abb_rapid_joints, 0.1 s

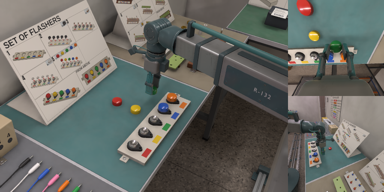R joints 18 87 62 61 0 -87 -17, 605 -177 69, 0 0 -100, 0 -100 0, 36. Torso joints 623. Camera 213 649 771, 35 -69 -63, -86 -50 6
MoveAbsJ [17.6,86.6,62.1,60.9,-0.2,-86.6,-17.4], vmax, fine, tool0;
g_MoveTo 36.2;
Set_torso [623.3];

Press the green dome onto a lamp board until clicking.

MoveAbsJ [12.3,86.2,33.4,32.3,0.0,-86.3,-12.1], vmax, fine, tool0;
g_MoveTo 25.8;
